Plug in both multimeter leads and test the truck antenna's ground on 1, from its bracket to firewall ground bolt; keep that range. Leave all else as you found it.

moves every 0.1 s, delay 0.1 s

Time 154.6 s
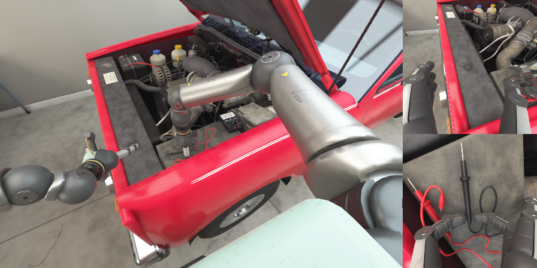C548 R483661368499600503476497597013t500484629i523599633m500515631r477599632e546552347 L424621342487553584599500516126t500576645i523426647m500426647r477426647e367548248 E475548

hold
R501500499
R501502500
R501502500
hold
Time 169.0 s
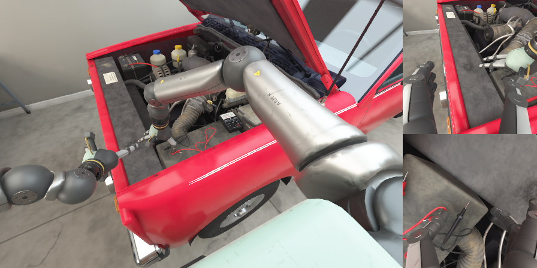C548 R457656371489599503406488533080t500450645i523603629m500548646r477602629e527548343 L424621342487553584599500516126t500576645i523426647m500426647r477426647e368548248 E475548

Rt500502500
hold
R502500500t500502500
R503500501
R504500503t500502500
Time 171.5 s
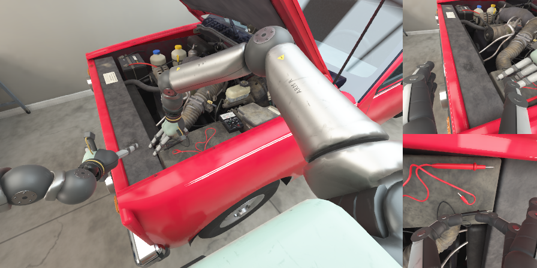C548 R473648369493600496419492442019t500480629i523603629m500516631r477602629e538539345 L424621342487553584599500516126t500576645i523426647m500426647r477426647e367547248 E475548

R509499497500482499500t500500501
R508499497500485499500t500504500e500500500
R507499497501487500500t500502499m500498499e502504501
R506500498501490500500t500505497i500499501m500493497r500496503e502504501
R504500498500495500500t500502500i500501499m500500501r500499500
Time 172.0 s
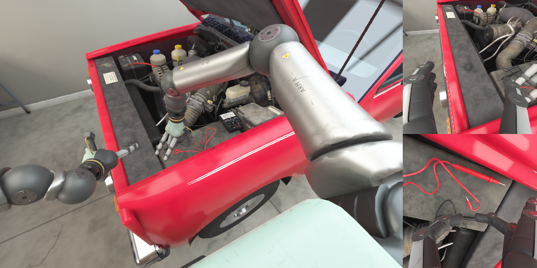C548 R477648368495600495441493419015t500481628i523601631m500513629r477602630e541538345 L424621342487553584599500516126t500576645i523426647m500426647r477426647e367547248 E475548

Rt500502500m500499500r500499500
R501499499t500501501m500504502r500502498
Ri500502498r500501500
R500501499500499500500
R499505498500498499500t500501500m500501500r500501500
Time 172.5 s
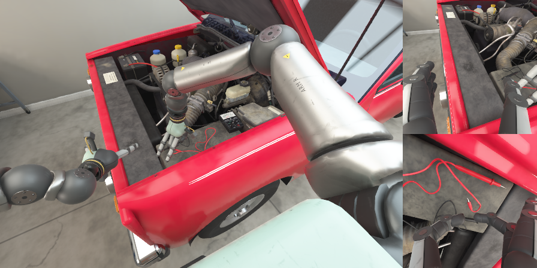C548 R477648368495600495443493418015t500483629i523601631m500515631r477603629e541538345 L424621342487553584599500516126t500576645i523426647m500426647r477426647e367547248 E475548

R498511497500498499500
R497515498500497500500
R497516498500496500500
R498516498
R500514499
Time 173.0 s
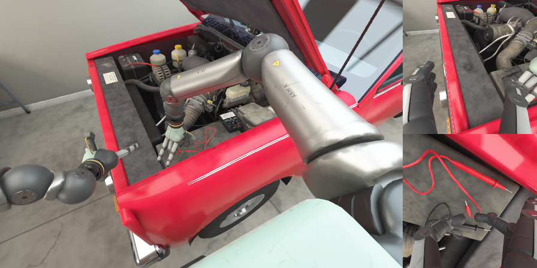C548 R475656368497600494447493415014t500483629i523601631m500515631r477602630e537543345 L424621342487553584599500516126t500576645i523426647m500426647r477426647e368547248 E475548

R501512499
R501508499i500503497
R501503499
hold
hold
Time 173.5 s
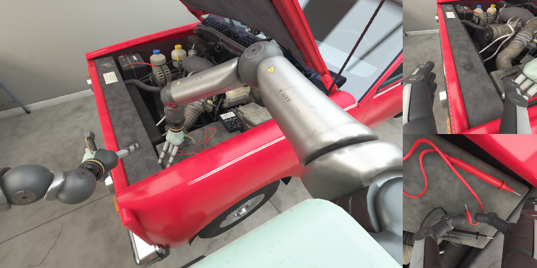C548 R475660367497600494447493415014t500483629i523601631m500515631r477602630e536546345 L424621342487553584599500516126t500576645i523426647m500426647r477426647e367547248 E475548

hold
hold
hold
hold
hold
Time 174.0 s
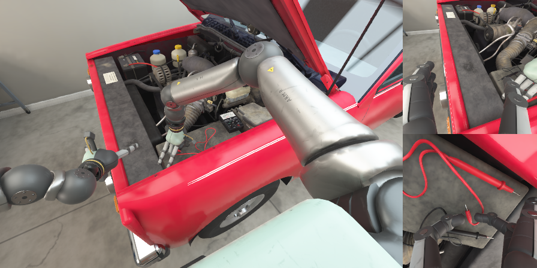C548 R475660367497600494447493415014t500483629i523601631m500515631r477602630e536546345 L424621342487553584599500516126t500576645i523426647m500426647r477426647e367547248 E475548

hold
R500500499500499500500
R500501499
R501502499
R501503499
R501504499
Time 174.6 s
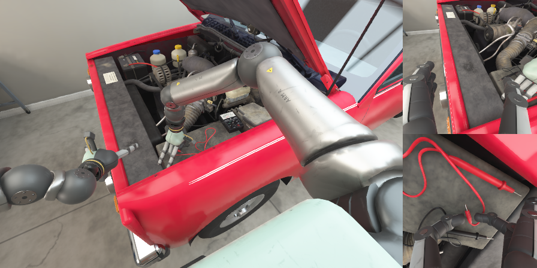C548 R475661368497600494448493415014t500483629i523601631m500515631r477602630e535547345 L424621342487553584599500516126t500576645i523426647m500426647r477426647e368547248 E475548

R501504499
R501499499
hold
hold
hold
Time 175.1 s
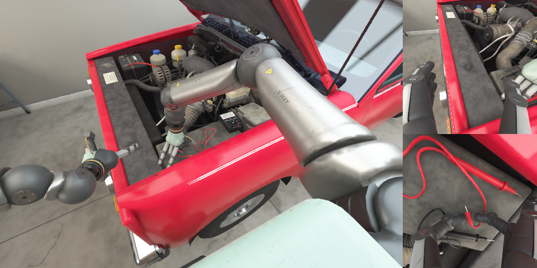C548 R475662368497600494448493415014t500484629i523601631m500515631r477602630e535547346 L424621342487553584599500516126t500576645i523426647m500426647r477426647e367548248 E475548

hold
Rt500499501
hold
hold
R501500499
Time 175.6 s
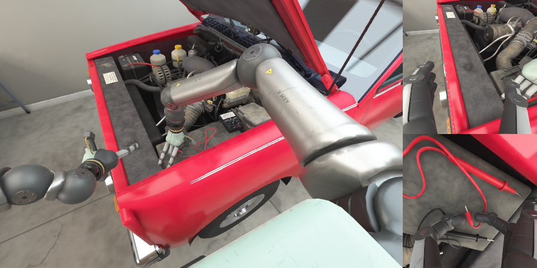C548 R475661368497600494448493415014t500484629i523601631m500515631r477602630e535547346 L424621342487553584599500516126t500576645i523426647m500426647r477426647e367547248 E475548

R501501499
Rt500501501i500502498m500498500r500501499
Rt500504500m500495500
hold
Rt500504500m500495500
Rt500503501m500495500
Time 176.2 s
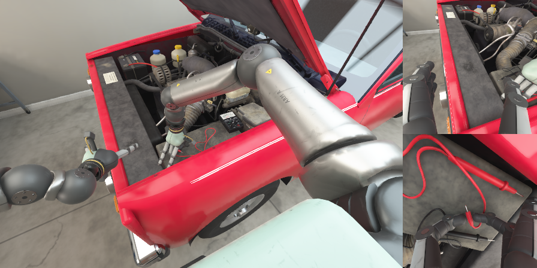C548 R475662368497600494448493415008t500486628i523600631m500512631r477601631e535547345 L424621342487553584599500516126t500576645i523426647m500426647r477426647e367547248 E475548

Rt500499500i500502498m500497498
Rt500502498i500499500m500494496r500499501
Rt500503498i500496504m500492496r500495504
R501501499i500494505r500492506
Ri500494504m500494497r500493506
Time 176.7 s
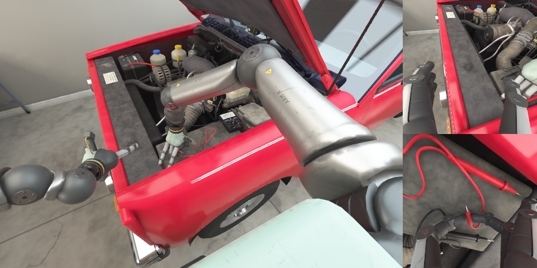C548 R475662368497600494448493415004t500487628i523597634m500509630r477599632e535547346 L424621342487553584599500516126t500576645i523426647m500426647r477426647e367547248 E475548

Ri500495504r500493505
Ri500496503r500493504
R501501499i500494504r500494504
Ri500496502r500494504
Ri500497502r500493504
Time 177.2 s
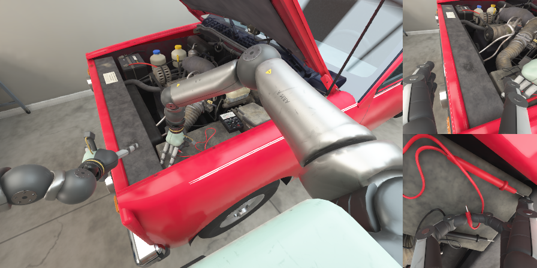C548 R475662368497600494448493415004t500487628i523591638m500509630r477588641e535547346 L424621342487553584599500516126t500576645i523426647m500426647r477426647e367547248 E475548

Ri500495503r500496502
Ri500493504r500498501
Ri500494504r500496502
R502498500
R502493500i500493504
R502486500i500496502r500495502
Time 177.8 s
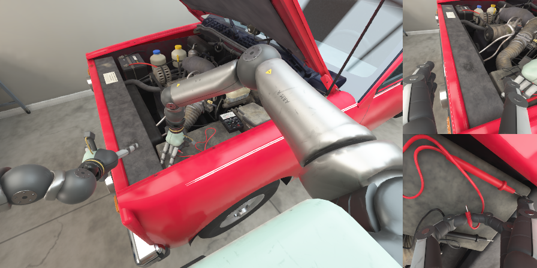C548 R475661367496600493448493415004t500487628i523589640m500509630r477585642e536547346 L424621342487553584599500516126t500576645i523426647m500426647r477426647e368548248 E475548

R501481499i500498501r500496502
R502478498500502500500i500497501r500496502
R503477499500506500500
R506482501500514499500i500496502r500497501
R507488503500521499500i500496502
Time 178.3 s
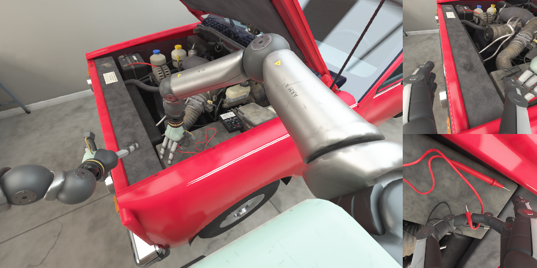C548 R476652367496600494444493417004t500487628i523582643m500509630r477580644e539542346 L424621342487553584599500516126t500576645i523426647m500426647r477426647e367547248 E475548

R509493503500524499500
R509493503500525499500
R508492502500525499500e508500501
R509492503500525499500e508500501
R508492503500525499500e508502501
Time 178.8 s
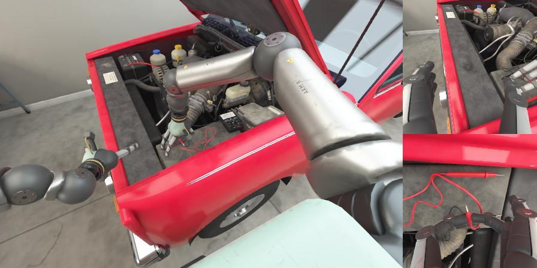C548 R480647370496600497412495453004t500487628i523579645m500509630r477578645e546541346 L424621342487553584599500516126t500576645i523426647m500426647r477426647e367547248 E475548

R509493502500525499500e508503501
R508492502500525499500e505500500
R509492503500525499500 L502499500
R508492503500525499500 L507500503501500500500
R508492503499525499500 L513500507502500500500
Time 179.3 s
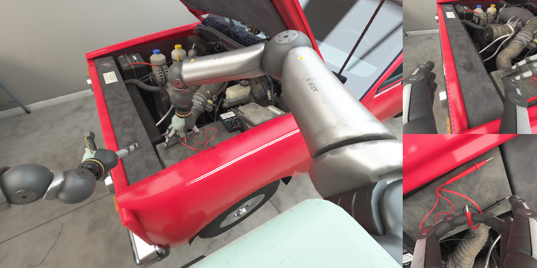C548 R484643372497600498400497494004t500487628i523579645m500509630r477578645e550541347 L424620342487553584599500516126t500576645i523426647m500426647r477426647e367547248 E475548

R509493503499524499500 L520501511503501501500
R509493503500525499500 L524502515503501501500
R509493503500525499500e504497500 L527503516503501500500
R509492502500525499500e502491499 L530502518504501500500
R508492502500525499500e501492499 L530502518505501501500
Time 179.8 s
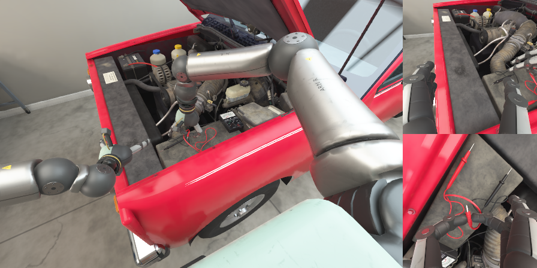C548 R488639374498600499409498541004t500487628i523579645m500509630r477578645e554542347 L434622349488549586599500514126t500576645i523426647m500426647r477426647e374551259 E475548

R507493502500524499500 L530503518505501501500
R507493502500522499500e500499500 L530503518504501500500
R507494502500520499500e499493499 L530504517504501500500
R506494502500518500500e499493499 L528504515
R504494501500515500500 L525505513
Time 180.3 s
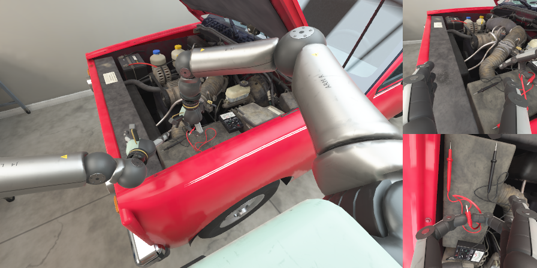C548 R492636376500600500437500578004t500487628i523579645m500509630r477578645e556538346 L452625360489541590599500512126t500576645i523426647m500426647r477426647e389556276 E475548

R504496499500512499500 L520505510
R502496499501509499500 L518505508
R501498499500505500500 L514504506e513509508
L511503505e510506507
L506501502e505503504
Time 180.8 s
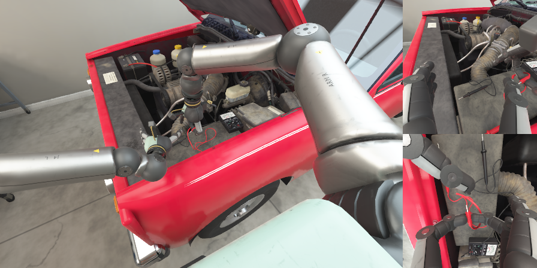C548 R494635377500600500452500588004t500487628i523579645m500509630r477578645e557538346 L462628366489541590599500513126t500576645i523426647m500426647r477426647e397562282 E475548

Le500500502
hold
hold
hold
hold
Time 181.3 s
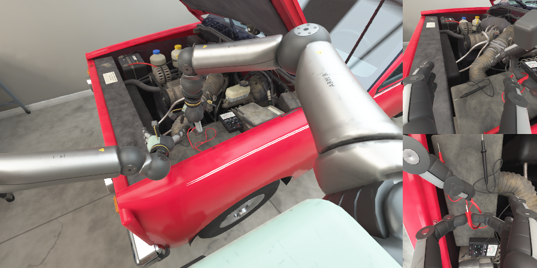C548 R494635377500600500452500588004t500487628i523579645m500509630r477578645e557538346 L463628367489541590599500512126t500576645i523426647m500426647r477426647e397562282 E475548

R499499498
hold
hold
hold
L502499499
L505499500
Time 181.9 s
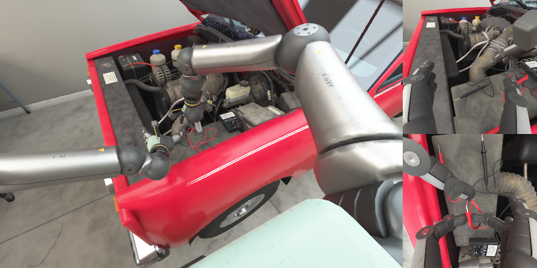C548 R493635376500600500452500587004t500487628i523579645m500509630r477578645e556538346 L463628367489541590599500512126t500576645i523426647m500426647r477426647e397562282 E475548

L507500501501501500500
L508500502
L510500502
L510501502
L507503501
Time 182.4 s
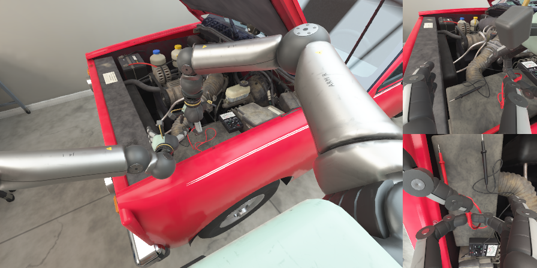C548 R493635376500600500452500587004t500487628i523579645m500509630r477578645e556538346 L468629368490540591599500512126t500576645i523426647m500426647r477426647e401564284 E475548

L504505499
L501508499
L500509499
L501508499
L502508500e505504502
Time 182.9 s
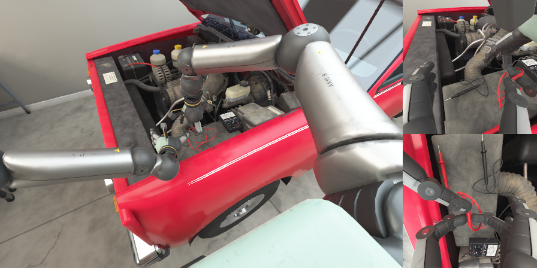C548 R493635376500600500452500588004t500487629i523579645m500509630r477578645e556538346 L469633369490540591599500511126t500576645i523426647m500426647r477426647e404564286 E475548

L503507500
L503506500
L503503500
Rm500495498 L502502500
Rt500502500i500503498m500497499r500504498
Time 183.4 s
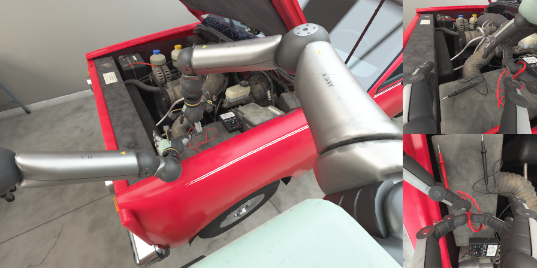C548 R493635376500600500452500587003t500487628i523579645m500508630r477578645e556538346 L471636370490540591599500511126t500576645i523426647m500426647r477426647e406565287 E475548

Ri500507496r500508496
Ri500508495r500509495 L496500497
Rt500502499i500508496r500508496 L492500494
L489500493
Ri500504498r500504498 L489500493
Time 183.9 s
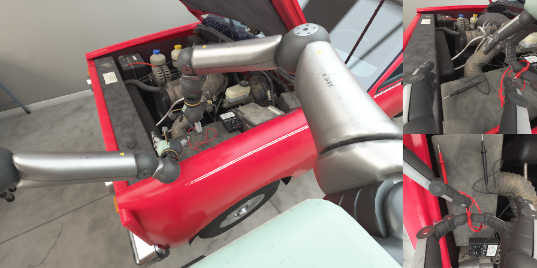C548 R493635376500600500452500587004t500487629i523589640m500508631r477588640e556538346 L468637368490540591599500511126t500576645i523426647m500426647r477426647e405564286 E475548

L491501493
L492500495
hold
hold
L500499498
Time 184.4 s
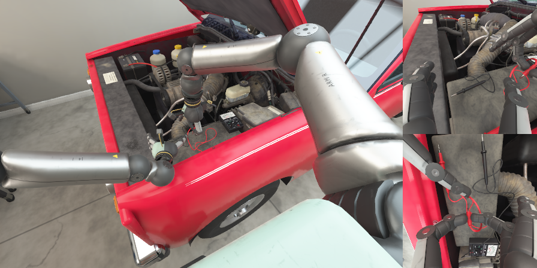C548 R493635376500600500452500587004t500487629i523590639m500508631r477590639e556538346 L465637367490540591599500511126t500576645i523426647m500426647r477426647e403561286 E475548

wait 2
Li500495498r500495498
Li500487494r500487494
Li500477487r500477487
hold
Li500485489r500485489
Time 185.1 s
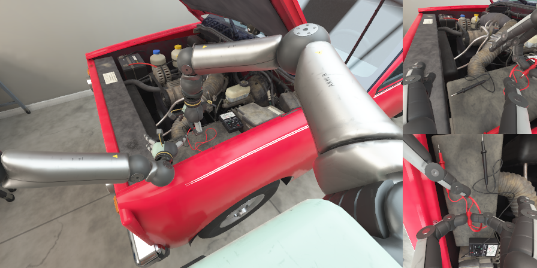C548 R493635376500600500452500587004t500487629i523590639m500508631r477590639e556538346 L465637367490540591599500511126t500576645i523406636m500426647r477406636e403562286 E475548

Li500491493r500491493
hold
hold
R507499502502498499500t500503499m500495498 L492496492497497497500t500498500m500502500
R516499507503496498500t500504498i500496502m500494497r500497502 L482491486494495494500t500495500m500505500
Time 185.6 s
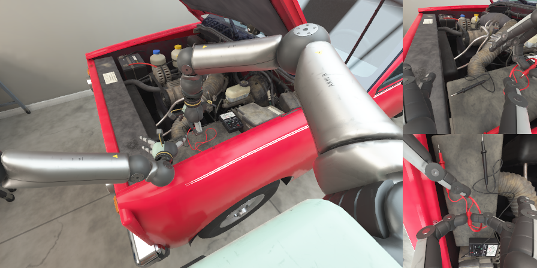C548 R494635377500600501451499587004t500487629i523590639m500508631r477590639e557538346 L464637365489542590599498513126t500575645i523397629m500427647r477397629e401563284 E475548

R522499510503494497500i500494503m500493496r500494503 L474488481491492491500t500492500m500508500
R525499511504492497500i500493504r500493504 L472486480490491490500t500490500m500510500
R529500513504491496500i500493504r500494503e512495498 L470488481490488487500t500490500m500510500e485550468
R532500515504491496500t500504498i500494503r500494503e512495497 L472488484492486485500t500491500m500511500e501540479
R534500517505491496500e514497497 L476490488493483483500t500493500m500511500e513536490
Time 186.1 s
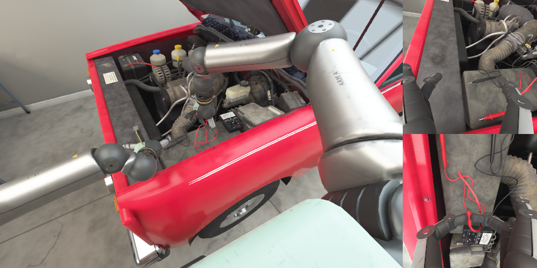C548 R510635385506600508438497579003t500488629i523581644m500508631r477582643e565535345 L450631356484560578592481533103t500562646i523397629m500441647r477397629e389587267 E475548

R536501517505491496500e517498497 L480492491493480480500t500494500m500511500e515517504
R536500517505490496500i500498501r500498501 L483493493493479479500t500494499m500511499e502473518
R537500518506490495500 L481492493493478479500t500493499m500511495e487448518
R537500518506490495500 L479492493493477478500t500492499m500511491e484450509
R537500517505489496500 L479494492492478478500t500492500m500511488e485459501
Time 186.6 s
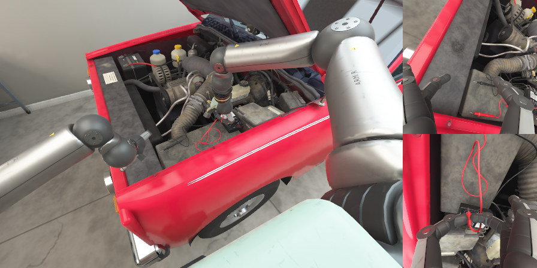C548 R529636395511598519424496565003t500488629i523578645m500508631r477579645e576534342 L438628351483576563559457568076t500553645i523397629m500460642r477397629e387576270 E475548

R537499517505489496500e523509494 L481495493493478478500t500491498m500510489e485463496
R536500516505490496500e522511494 L482496494493477479500t500491494m500510492e488467495
R529503513505492496500e516510496 L485498496493476482500t500490491m500510496e495469501
R521508510504494497500e511513498 L487500498493474485500t500491489m500509499e501468507
R513513506502497498500e505514500 L488501499494473487500t500491489m500510500e505470508
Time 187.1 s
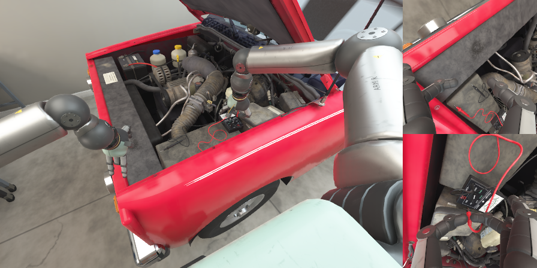C548 R546638404513595529414497551003t500488629i523578645m500508631r477579645e588539339 L429628349488588546505455589046t500538637i523397629m500475631r477397629e382558270 E475548

R505517502 L488502500494473487500t500490492m500505500e506472508
R500516499 L488503500494475488500t500492496m500505500e507476507
R499514498 L489502499494477489500t500493499e507480506
R499508498e498510502 L491501498495480490500t500494500e506484504
R499502498 L492501499496483492500t500493501e504487502
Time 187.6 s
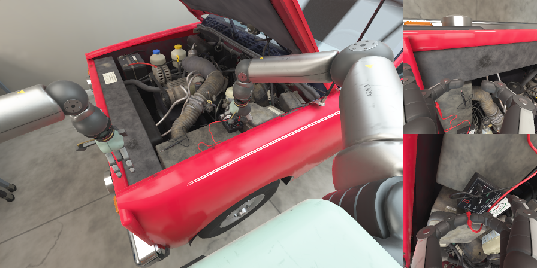C548 R548646405514595529414497550003t500488629i523578645m500508631r477579645e588544339 L423629349490595530456468584027t500527629i523397629m500482631r477397629e385545272 E475548

L494501499497486493500t500495500e503494502
L495500499498489494500t500495500
L496501498498493496500t500496500
Lt500499499m500503499
L499499499t500497497i500503502m500508496r500503502
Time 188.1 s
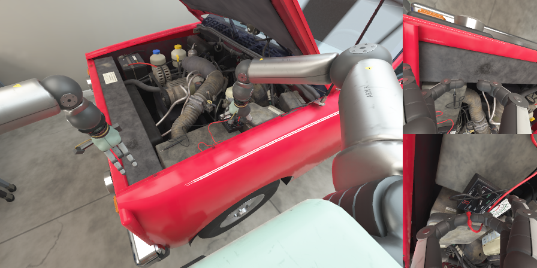C548 R548646405514595529414497550003t500488629i523578645m500508631r477579645e588545339 L421630349494597525439477576020t500521629i523397629m500483631r477397629e385544272 E475548

Lt500500499i500501500m500501500r500501500
Lt500498500i500499499m500498501r500499499
R500499497 L500499498t500499501
R498501495
R497502494
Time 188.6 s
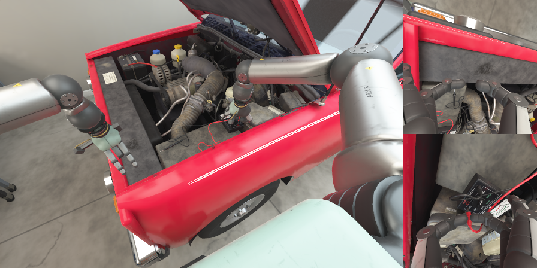C548 R548646404514595529414497551003t500488629i523578645m500508631r477579645e588545339 L421630349494597525440476576017t500519629i523397629m500484631r477397629e385544272 E475548

R497502494 Lm500499500
R498502495
R500502498
R502502501
R502503502
